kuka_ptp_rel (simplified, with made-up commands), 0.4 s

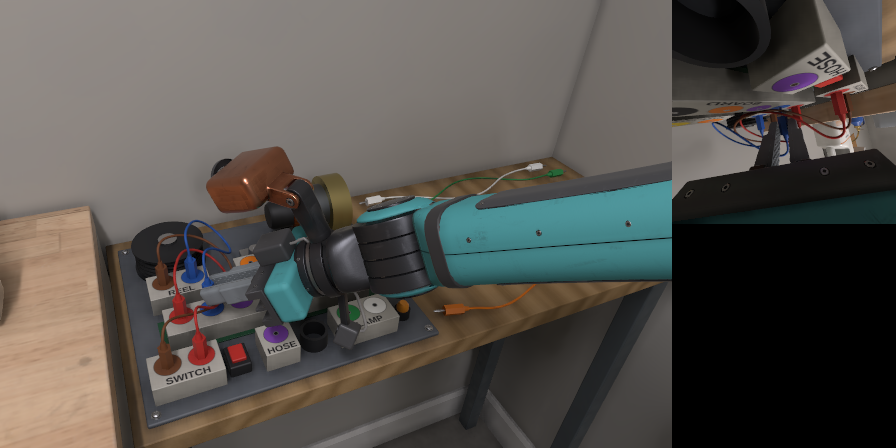R joints -35 -7 131 96 29 -113, 508 440 58, 34 83 -45, -92 38 0, 12. Camera 52 408 461, 80 -18 -57, -18 -98 5

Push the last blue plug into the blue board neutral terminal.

PTP_REL {A1 0.04, A2 0.20, A3 0.17, A4 0.85, A5 0.14, A6 -0.89}
GRIP(0.0)
